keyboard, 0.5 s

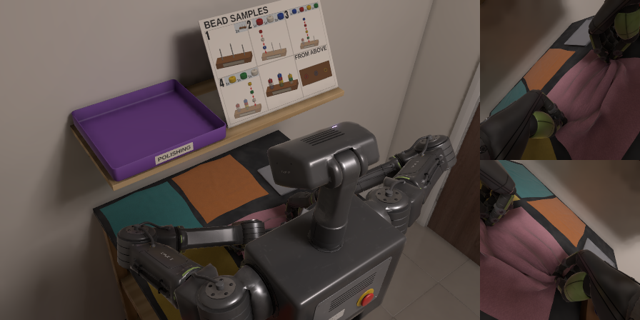R 201 1104 992, -1 100 0, -66 -1 75, 0, tips 18 52 118, 25 59 126, 4 44 122, -13 49 121, -28 51 109. L 37 1104 884, 0 100 2, 27 1 -96, 0, tips 11 -52 121, 20 -49 125, 4 -57 125, -13 -47 121, -28 -50 109. Base. Camera 1119, 1 65 76, 100 -2 0

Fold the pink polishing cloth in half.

R> thumb 0 2 -1 index 0 -1 -1 middle 0 -1 0 ring 0 -1 0 little 0 -1 0 L> thumb 1 -3 -2 index 0 2 -2 middle 0 1 -1 little 0 1 0
